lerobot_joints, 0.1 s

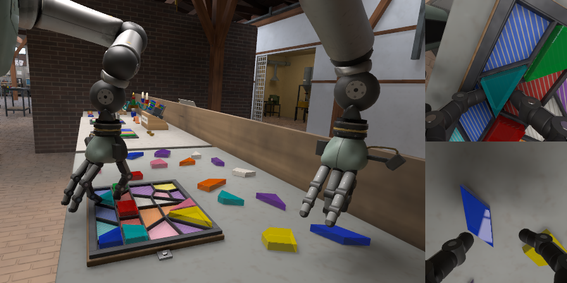R joints 90 26 -115 53 -72 16 -74, 652 -307 74, -4 -1 -100, -97 -23 4, 52, tips 0 -36 145, 23 102 129, 0 34 147, -23 102 129. L joints 84 14 -115 127 -70 -19 34, 285 49 35, -3 -1 -100, 97 23 -4, 27, tips 0 25 145, 23 -83 142, 0 -20 145, -23 -84 142. Torso joints 849. Base. Camera 155 -595 298, 54 82 -19, 84 -54 5
{"right_j1.pos": 90.2, "right_j2.pos": 26.3, "right_j3.pos": -115.4, "right_j4.pos": 53.0, "right_j5.pos": -71.7, "right_j6.pos": 15.5, "right_j7.pos": -74.5, "right_grip.pos": 41, "right_thumb_x.pos": 0.0, "right_thumb_y.pos": -35.5, "right_thumb_z.pos": 144.8, "right_index_x.pos": 23.0, "right_index_y.pos": 102.4, "right_index_z.pos": 129.1, "right_middle_x.pos": 0.0, "right_middle_y.pos": 34.2, "right_middle_z.pos": 146.8, "right_ring_x.pos": -23.0, "right_ring_y.pos": 102.4, "right_ring_z.pos": 129.1, "left_j1.pos": 84.1, "left_j2.pos": 14.2, "left_j3.pos": -115.2, "left_j4.pos": 127.0, "left_j5.pos": -70.2, "left_j6.pos": -19.0, "left_j7.pos": 33.7, "left_grip.pos": 22, "left_thumb_x.pos": 0.0, "left_thumb_y.pos": 25.4, "left_thumb_z.pos": 145.1, "left_index_x.pos": 23.0, "left_index_y.pos": -83.4, "left_index_z.pos": 142.0, "left_middle_x.pos": 0.0, "left_middle_y.pos": -19.6, "left_middle_z.pos": 144.8, "left_ring_x.pos": -23.0, "left_ring_y.pos": -83.9, "left_ring_z.pos": 142.3, "t1.pos": 849.4, "forward.pos": 0.0, "left.pos": 0.0, "turn_left.pos": 0.0}

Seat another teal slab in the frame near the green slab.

{"right_j1.pos": 90.3, "right_j2.pos": 26.4, "right_j3.pos": -115.4, "right_j4.pos": 53.1, "right_j5.pos": -71.7, "right_j6.pos": 15.5, "right_j7.pos": -74.4, "right_grip.pos": 42, "right_thumb_x.pos": 0.0, "right_thumb_y.pos": -35.9, "right_thumb_z.pos": 144.9, "right_index_x.pos": 23.0, "right_index_y.pos": 102.5, "right_index_z.pos": 129.0, "right_middle_x.pos": 0.0, "right_middle_y.pos": 33.9, "right_middle_z.pos": 146.8, "right_ring_x.pos": -23.0, "right_ring_y.pos": 102.5, "right_ring_z.pos": 129.0, "left_j1.pos": 83.9, "left_j2.pos": 14.1, "left_j3.pos": -115.4, "left_j4.pos": 126.9, "left_j5.pos": -70.1, "left_j6.pos": -19.6, "left_j7.pos": 33.9, "left_grip.pos": 35, "left_thumb_x.pos": 0.0, "left_thumb_y.pos": 31.0, "left_thumb_z.pos": 145.1, "left_index_x.pos": 23.0, "left_index_y.pos": -95.4, "left_index_z.pos": 135.0, "left_middle_x.pos": 0.0, "left_middle_y.pos": -32.7, "left_middle_z.pos": 146.8, "left_ring_x.pos": -23.0, "left_ring_y.pos": -96.9, "left_ring_z.pos": 133.3, "t1.pos": 849.1, "forward.pos": -0.1, "left.pos": -0.1, "turn_left.pos": 0.0}
